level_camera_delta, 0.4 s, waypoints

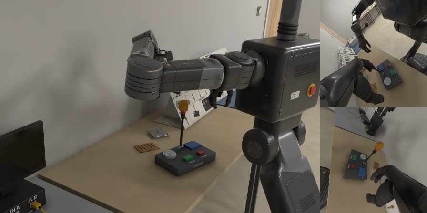R 298 576 1578, 0 100 0, -96 0 -29, 40, tips 15 19 124, 24 74 125, 6 74 126, -10 40 66, -21 39 59. L 48 445 1329, 0 100 1, -74 1 -68, 80, tips 15 1 124, 24 -94 125, 7 -94 125, -10 -41 66, -21 -39 59. Base. Camera 799, 2 35 94, 100 -5 0

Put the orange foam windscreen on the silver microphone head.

R500500500500501500501t500499500i500500500m500500500r500500499l501500499 L500501499499500500499t500500500i500500500m500500500r500500499l500500500 B500500500
